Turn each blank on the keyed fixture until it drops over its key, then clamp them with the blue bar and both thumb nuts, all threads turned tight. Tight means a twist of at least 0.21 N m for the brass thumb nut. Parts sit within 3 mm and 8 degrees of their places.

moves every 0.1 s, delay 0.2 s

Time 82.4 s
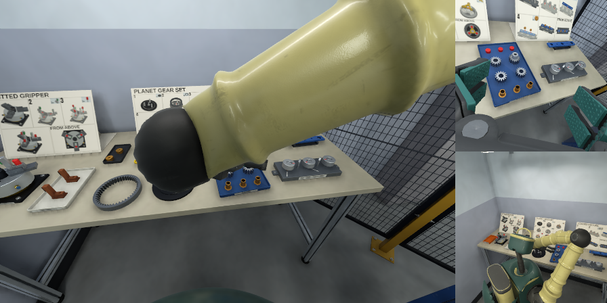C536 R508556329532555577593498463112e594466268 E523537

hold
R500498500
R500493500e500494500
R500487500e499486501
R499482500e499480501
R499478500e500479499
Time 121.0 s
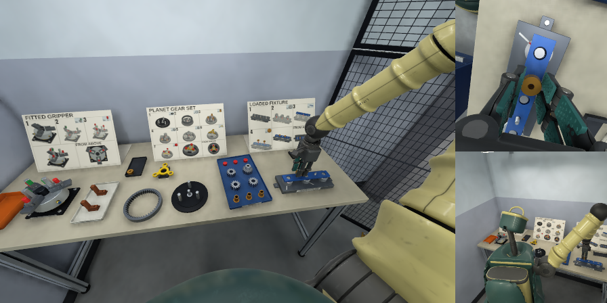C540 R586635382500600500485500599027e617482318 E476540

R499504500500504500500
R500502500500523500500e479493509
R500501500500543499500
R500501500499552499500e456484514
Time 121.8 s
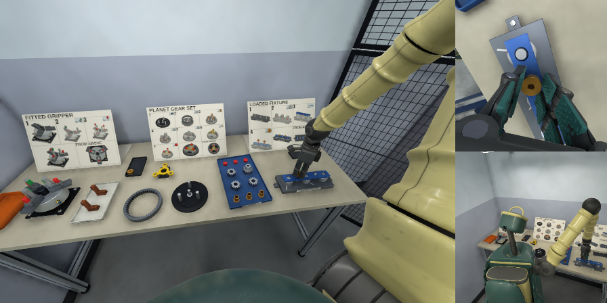C540 R586637382499600500556501583027e600476324 E476540

R500500500500510499500
R500500500
R499500500
R499500500500500500510
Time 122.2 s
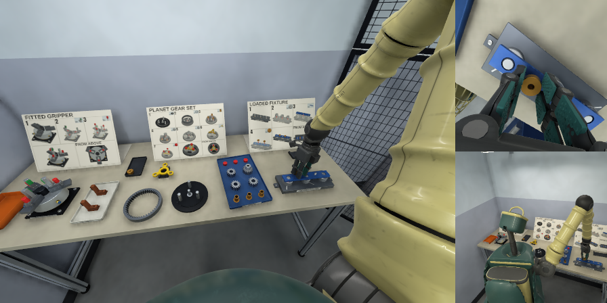C540 R586637382500600500589500546027e589473327 E476540

R500500500500500500506
hold
hold
R500500497
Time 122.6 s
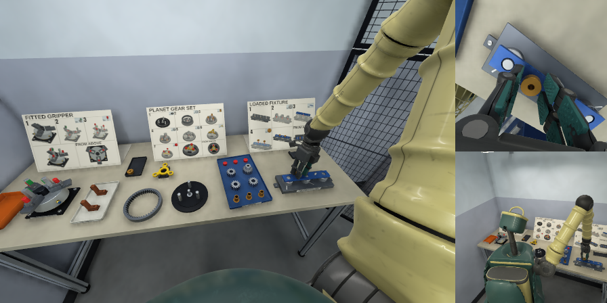C540 R586637382500600500589500546033e589473327 E476540

R503501488
R506502481e513498490
R508501487e517500491
R506500498e515503496
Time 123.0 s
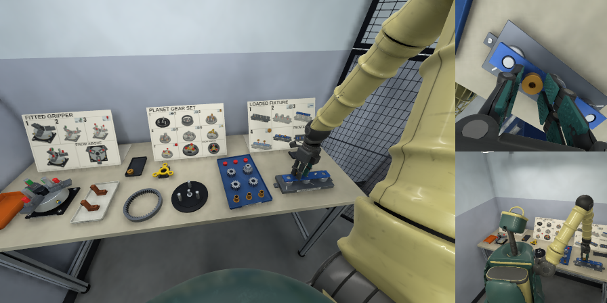C540 R587638379500600500589500546033e590473326 E476540

R499500512e512506502
R493501522
R489501526
R487500525e497507512
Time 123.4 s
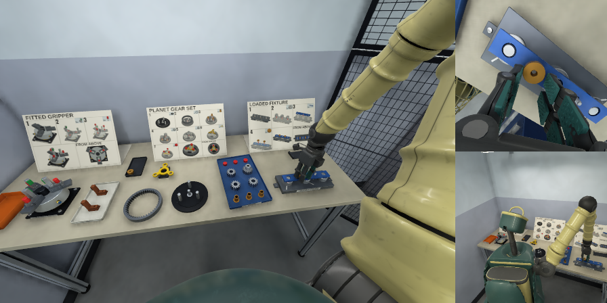C540 R588638380500600500589501546034e597475325 E476540

R489500515e500505506
R493500501e502501500
R499499486e503497493
R505498478
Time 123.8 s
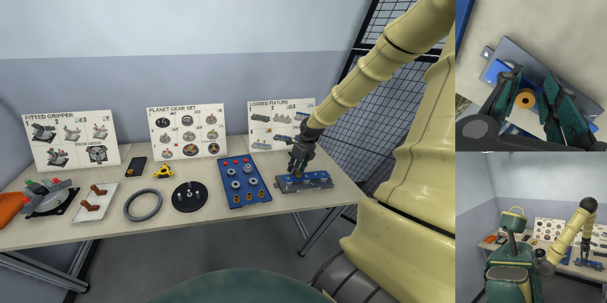C540 R583638387500600499589500546033e596477328 E476540

R509499474
R511499476
R509499485
R506499498
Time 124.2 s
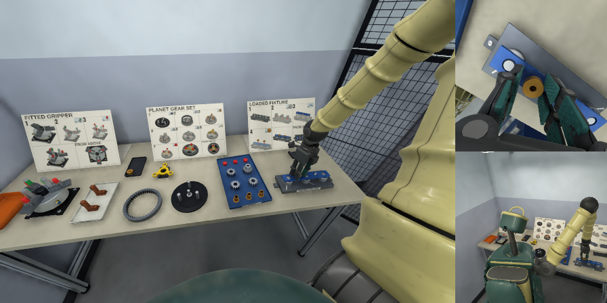C540 R586638379500600500589500546034e598475323 E476540

R501500511
R494501521e497506512
R489501525
R487500524
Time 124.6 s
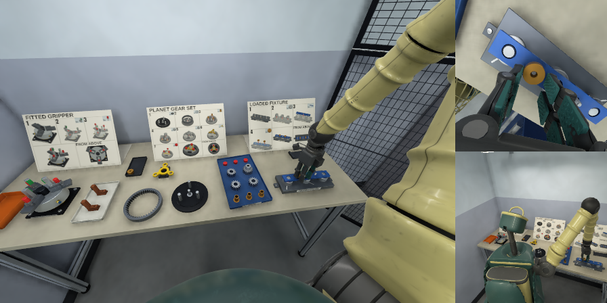C540 R588638380500600499589501546034e600476325 E476540

R489500514
R493500501
R499499488
R505498478
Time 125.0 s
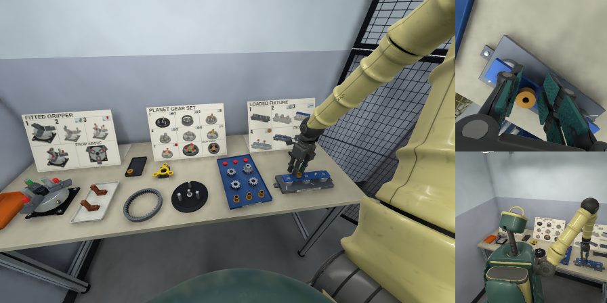C540 R583639387500600499589501546033e598478328 E476540

R509499473500500500500e503492487
R511499475e504494488
R509499485e507498492
R506499497e508501497
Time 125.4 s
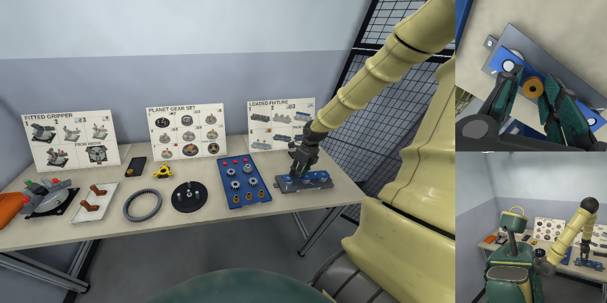C540 R586639379500600501588499547034e598475323 E476540

R500500511e504504504
R494501521e500507511
R489500525e495507513
R487500524e491506513
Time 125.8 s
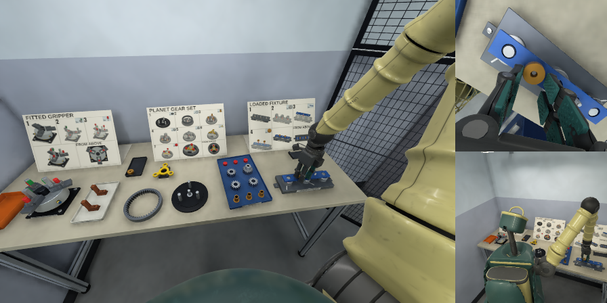C540 R588639379500600500588500547034e600475324 E476540

R489500514e491502509
R493500501e493498503
R500499487e497495495
R505499478e501493489
